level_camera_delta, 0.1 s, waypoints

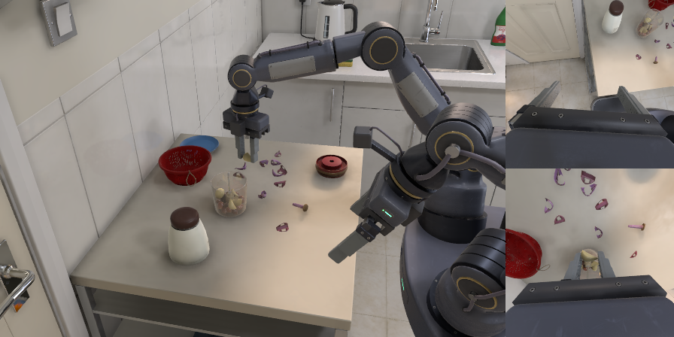R -34 598 1017, 1 100 0, 82 -1 -57, 30. L 134 460 547, -49 84 24, 43 0 90, 110. Base. Camera 1610, -2 53 85, 100 3 0

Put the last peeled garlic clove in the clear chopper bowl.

R450500440500513500498 L501500500500500500500 B500500500
